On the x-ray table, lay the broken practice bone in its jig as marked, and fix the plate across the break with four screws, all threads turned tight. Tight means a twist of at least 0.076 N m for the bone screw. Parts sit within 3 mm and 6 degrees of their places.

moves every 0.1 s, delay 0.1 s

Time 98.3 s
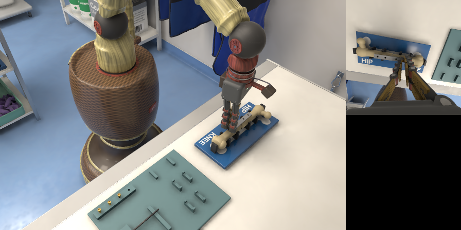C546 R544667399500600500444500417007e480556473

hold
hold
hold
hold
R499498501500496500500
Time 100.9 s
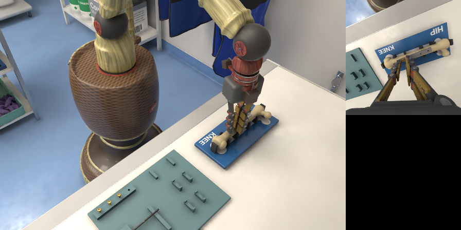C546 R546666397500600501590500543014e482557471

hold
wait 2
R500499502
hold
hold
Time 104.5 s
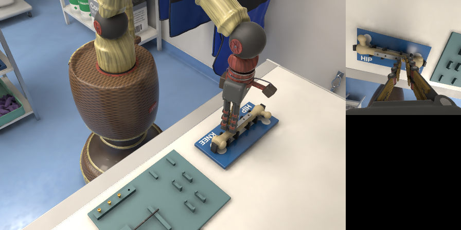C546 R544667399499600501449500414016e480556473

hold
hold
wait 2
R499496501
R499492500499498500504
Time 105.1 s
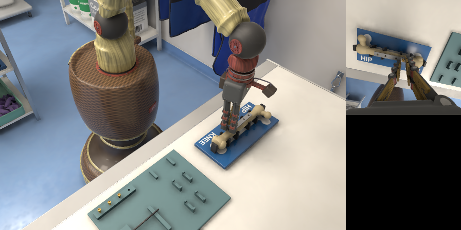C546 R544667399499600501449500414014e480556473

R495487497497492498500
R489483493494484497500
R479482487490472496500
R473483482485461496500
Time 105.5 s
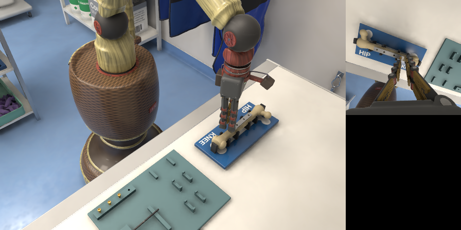C546 R539661396504600493471494404016e474552477

R469487479482454498500
R467490478480452501500e475486516
R467493477480452505500
R467495477480453509500
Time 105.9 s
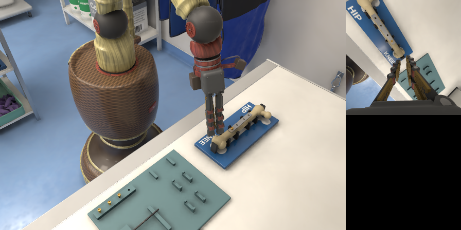C546 R526657386517595473537469412017e463546485

R466497477483453514500
R465496477485452518500
R465497477487451521500
R464498477488452522500
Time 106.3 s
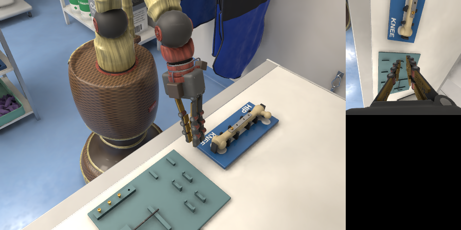C546 R511656376517592465589470466017e458545485

R464499477489452522500
R464500477490452523500
R465501477492452523500
R465501478495451523500
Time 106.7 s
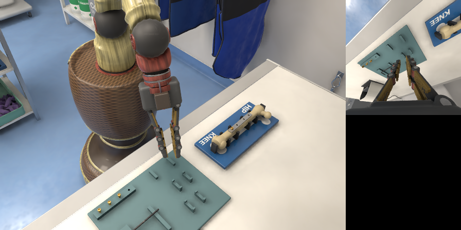C546 R496657366514592464593500536017e455546480

R466503479499452522500
R467504479503453521500
R467506480507452519500
R467508480510451517500
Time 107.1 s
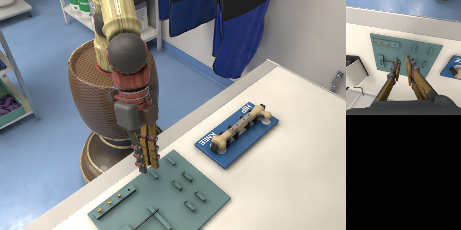C546 R482659357508597476544518588017e454551468

R469513482512454514500
R472515483512458510500
R479515489510469506500
R487511494506481503500
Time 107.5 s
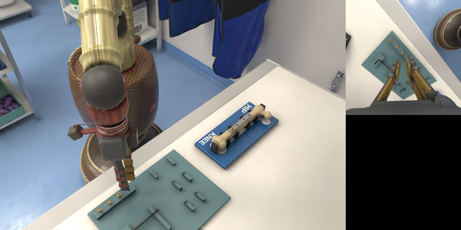C546 R471666349502600497485503599017e453561450

R495505499503491502500
R499500501
hold
R499499501499500500500
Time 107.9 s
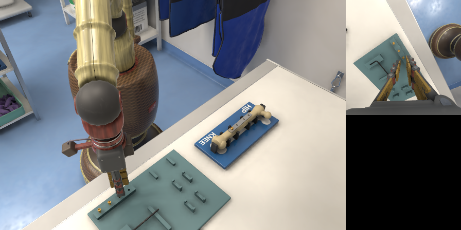C546 R469668349501600500477500597017e453563447

hold
hold
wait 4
R500500501
R500502501
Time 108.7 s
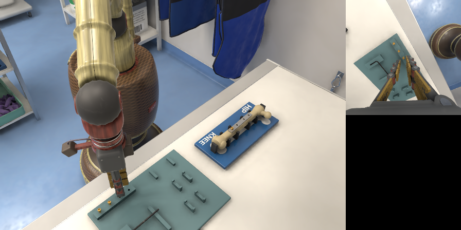C546 R469668348501600500477500597017e453563447

R500505501
R500507502500499501500
R500509502
R500508501
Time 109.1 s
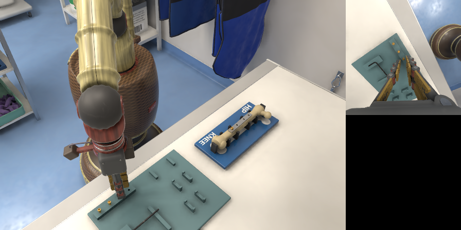C546 R469672348500600500476500597017e454564446

R500507501
R500504501
R500502502
R500500501
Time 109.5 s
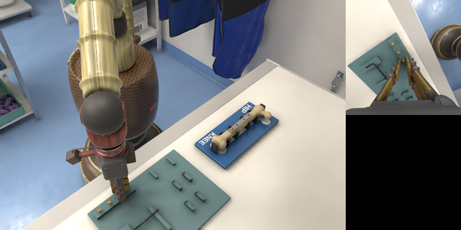C546 R469675348500600500476500597017e454565445

hold
R499499501500500500483
hold
hold
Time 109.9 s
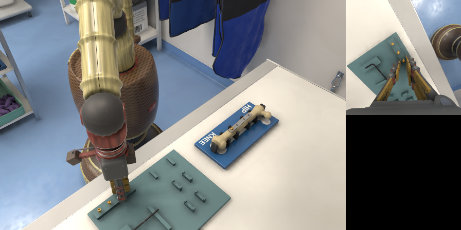C546 R469675348500600500476500597017e454565445

hold
hold
hold
hold
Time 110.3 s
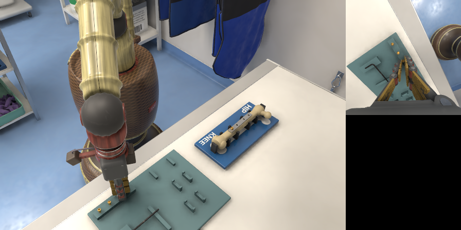C546 R469675348500600500476500597008e454565445

hold
hold
hold
R500495501
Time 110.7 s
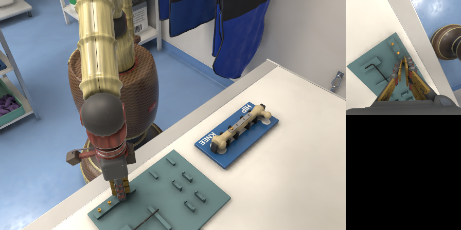C546 R469675348500600500476500597007e454565445

R500492502
R501485503499500500500
R504479505497499499500
R512472509493496499500
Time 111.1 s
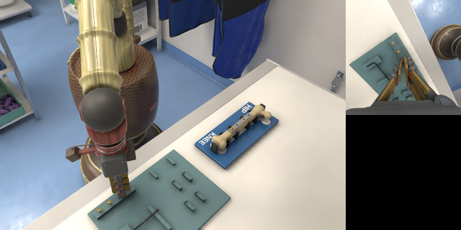C546 R470670349500600498475502597007e454563448

R521470515489493498500
R532469523484490497500
R541472529481487496500
R547477533482484497500
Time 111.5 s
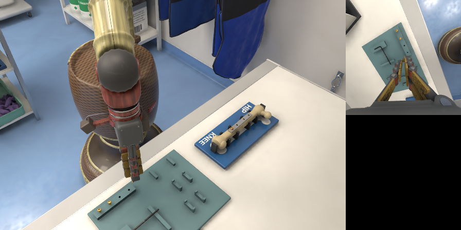C546 R483658357505597477463523590007e455551468

R550483534485483497500
R551488535490482498500
R551490536495482500500
R552492537498482501500
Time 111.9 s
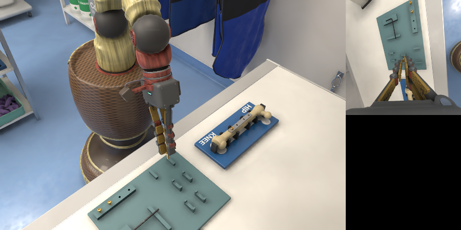C546 R505653372515592464442538572007e456545485

R552494537500482502500
R552497538503481504500
R552499538506481506500
R552503537511481509500
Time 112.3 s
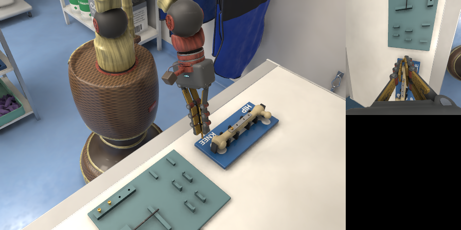C546 R527652387518594471423532555007e461545488

R550505536515481512500
R545510533516483513500
R537512529515486512500
R525513521512490509500
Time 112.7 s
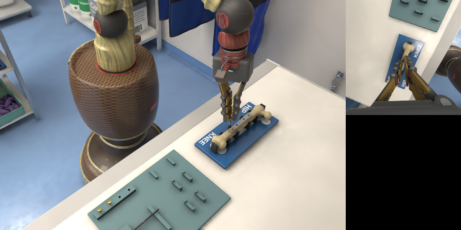C546 R546656401504600493408507539007e476551479

R514511512507494505500
R505508506504498502500
R501504502
hold
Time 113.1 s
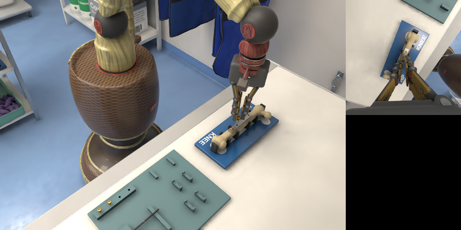C546 R550660404500600501406500534007e481554475

hold
R499499501
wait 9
R500499501
R500501501499499500500
R500502501
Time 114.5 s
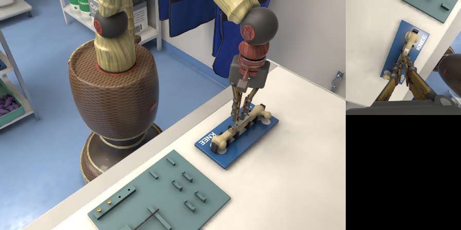C546 R550660404500600501406500534007e482554475

R500502501
R500502501
R500503501
R500503501
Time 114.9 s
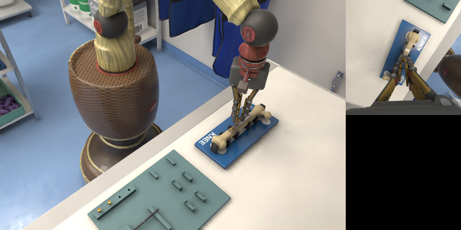C546 R550662404500600500406500533007e482555475

R500502500
R499501500
R499501501
R499501501
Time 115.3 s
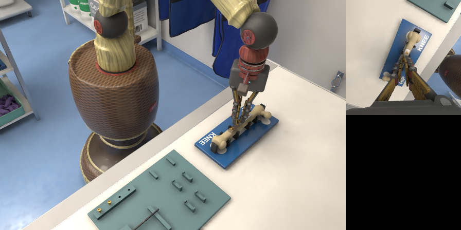C546 R550664404500600500406500533007e482555475

R499502501
R499502501
R499502501
R499501501
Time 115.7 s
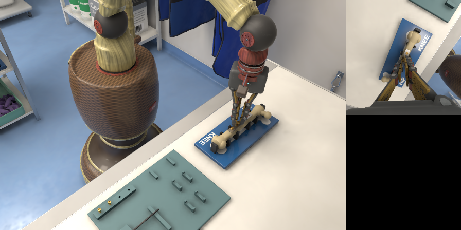C546 R550665404500600500406500533007e483556474

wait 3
R499500500
hold
hold
R501499500500525500500
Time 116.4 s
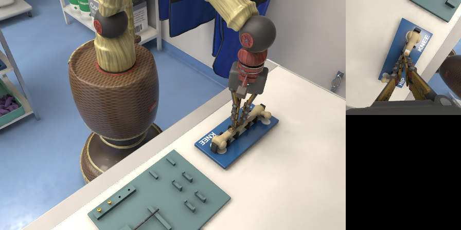C546 R550666404500600500406500533007e483556474

R502499499500549500500
R502499499500560500500
R501499498500561499500
R500499498499561499500
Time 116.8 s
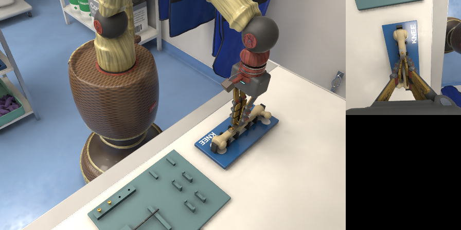C546 R551666403499600500457500590007e484556474

R499499498499561499500
R499499498500561499500
R498499498500561499500
R498499498500561499500
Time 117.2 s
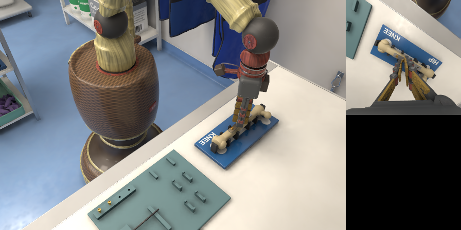C546 R551666402499600500543501590007e484557473

R497499498500557499510
R498499499500537499506
hold
hold
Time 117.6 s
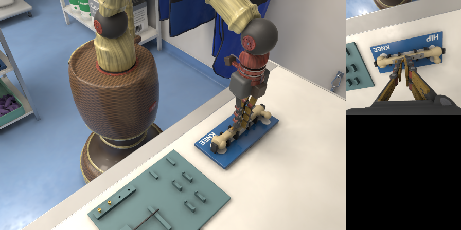C546 R550666401499600500584501554007e484557473

hold
hold
R499497502500496500500
R500497502500475500500
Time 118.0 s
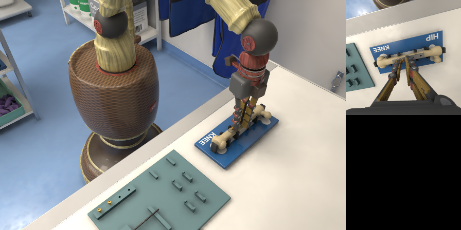C546 R550666401499600500583501556013e483557473

R502498503500453500500
R502498503500442501500
R501498504499439501500
R500498504500439500500
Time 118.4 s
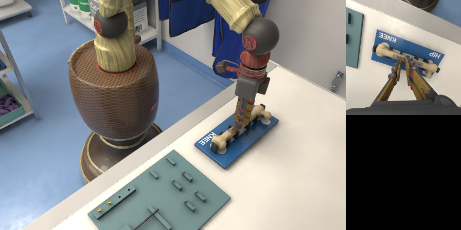C546 R551666402499600500521501598013e484557473

R498498504500439500500
R498499504500439501500
R498499504500439501500
R497499503500439501500
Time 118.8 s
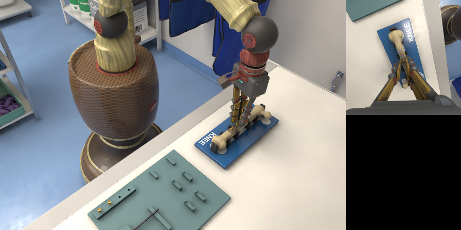C546 R551666403499600500437499578013e483556474

R496498502500443500500
R497498502500464500500
R499498501500486500500
R500498501
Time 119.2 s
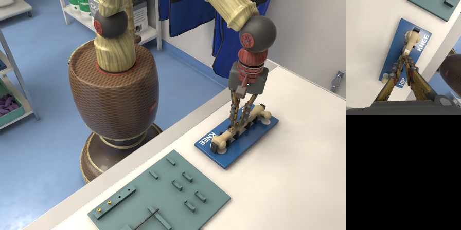C546 R550666404499600500406499533013e483556474

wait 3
R499498501
hold
hold
R499498501500500500487
hold
R498498501
hold
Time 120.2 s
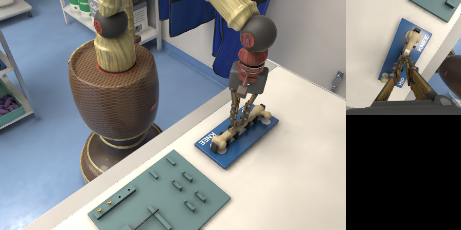C546 R550665404499600500406499533013e483556475

hold
hold
hold
hold
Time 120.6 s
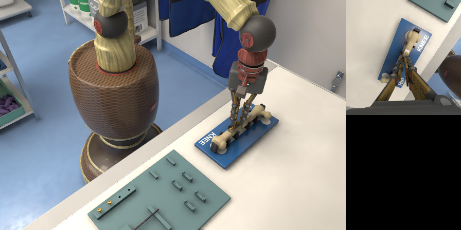C546 R550665404499600500406499533007e483556475

R500498500499513499500
R502498500499537499500
R502499499500554499500
R502499498500560500500
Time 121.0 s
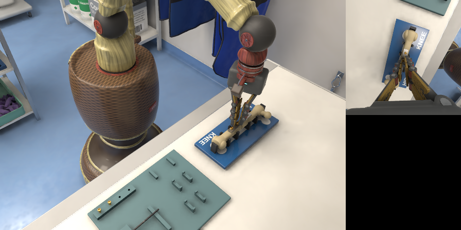C546 R550665404500600499423500563007e483556475

R501499498500561500500
R500499498500561499500
R499499498500561499500
R498499498500561499500
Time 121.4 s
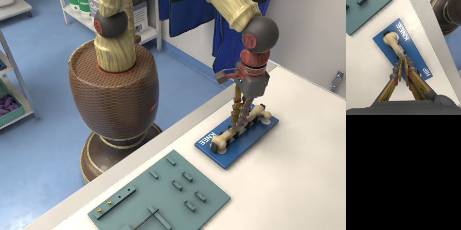C546 R551666402499600500500500600007e483557474

R498499498500561499500
R497499498500561500500
R498499499500548500510
R499499500500524500506
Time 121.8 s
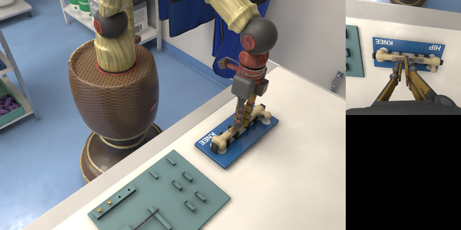C546 R550666401499600500577501564007e483557473

hold
hold
R499498501499500500500
hold
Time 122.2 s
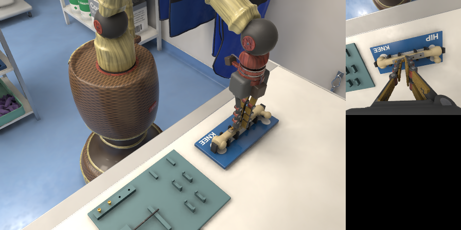C546 R550666401499600500584501554013e483557473

R500497502500487500500
R501499502500463500500
R501499503500445500500
R501498504500440501500
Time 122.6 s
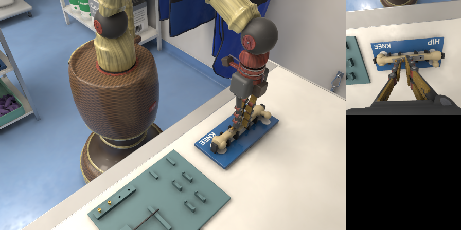C546 R551666401499600500561501580013e483557473

R500498504500439501500
R500498504500439500500
R499498504500439500500
R498498504499439500500
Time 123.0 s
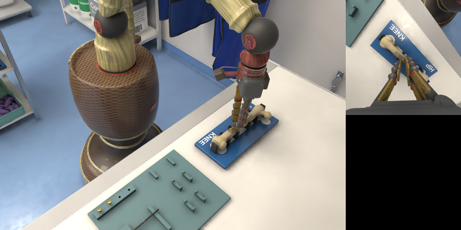C546 R551666403499600500476500597013e483557474

R497499504499439501500
R496498503500439501500
R497498502500452501487
R498498501500476500500
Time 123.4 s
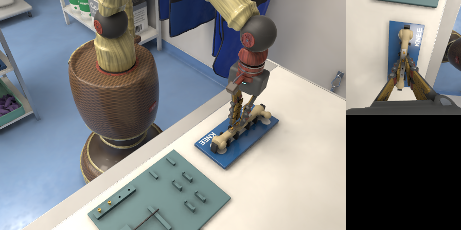C546 R550666404499600500410499544013e483556475

hold
hold
hold
hold
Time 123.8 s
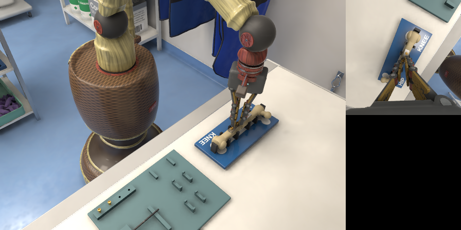C546 R550665404499600500406499533008e482556475

hold
hold
R500499500500513500500
R501499500500537500500
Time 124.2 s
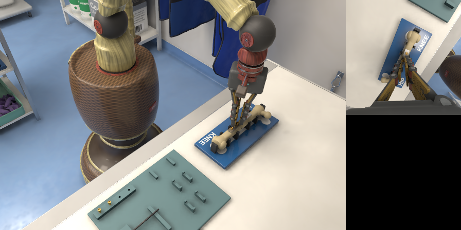C546 R550666404499600500406499535007e483556475

R502499499500554499500
R502499499500560499500
R501499498500561499500
R500499498500561499500
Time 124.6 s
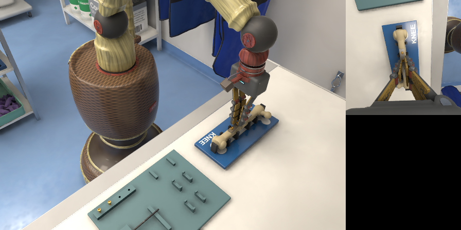C546 R551666403499600500457500590007e483557474

R499499498500561499500
R499499498500561499500
R498499498500561499500
R498499498500561500500
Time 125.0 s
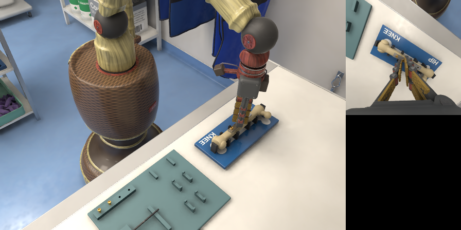C546 R551666402499600500543501590007e483557473

R498499499500548500510
R498499500500524500506
hold
hold
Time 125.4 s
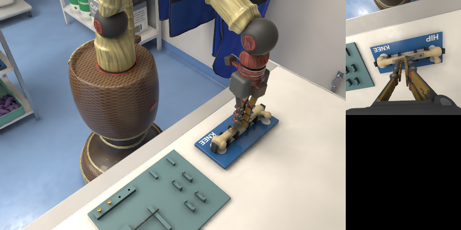C546 R550666401499600500584501554007e483557473

hold
hold
hold
hold
hold
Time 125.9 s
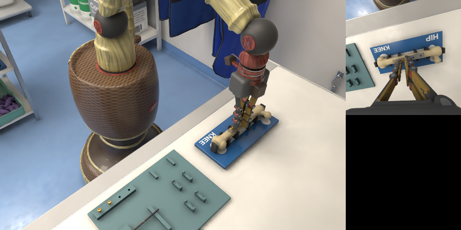C546 R550666401499600500584501554012e483557473

hold
R500499501500487500500
R501498502500463500500
R502498503500446500500
